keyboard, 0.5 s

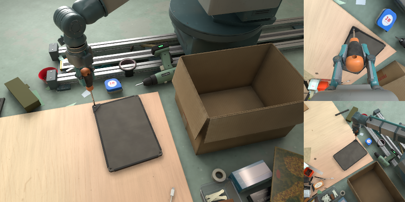R -231 598 586, 0 100 -1, 64 0 77, 31. Base. Camera 785, 0 78 63, 100 -1 0

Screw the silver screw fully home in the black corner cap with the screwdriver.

> s3 e58 x6
